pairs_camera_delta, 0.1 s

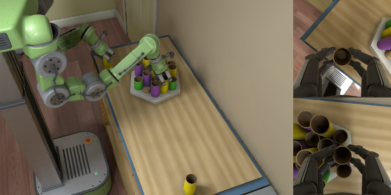R 86 -94 1503, 29 55 78, 43 65 -62, 26, tips 18 -21 146, 18 21 146, -18 22 145, -18 -21 146. L -215 -222 1632, 27 31 91, 82 41 -39, 30, tips 18 23 146, 18 -23 146, -18 -23 146, -18 23 146. Base. Camera 1165, 0 -68 -74

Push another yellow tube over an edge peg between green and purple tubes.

R: position x=-2 y=+6 z=+6 rotation rx=-0.5 ry=-0.7 rz=+0.7 grip=-14 thumb thumb_x=+0 thumb_y=+7 thumb_z=-3 index index_x=+2 index_y=-12 index_z=-4 middle middle_x=+2 middle_y=-13 middle_z=-4 ring ring_x=+2 ring_y=+14 ring_z=-5 | L: position x=+1 y=-11 z=-11 rotation rx=+0.0 ry=-0.1 rz=+0.1 grip=-15 thumb thumb_x=+0 thumb_y=-6 thumb_z=-2 index index_x=+0 index_y=+9 index_z=-3 middle middle_x=+0 middle_y=+10 middle_z=-3 ring ring_x=+0 ring_y=-10 ring_z=-3 | base forward=+0 left=+0 turn_left=+0.0
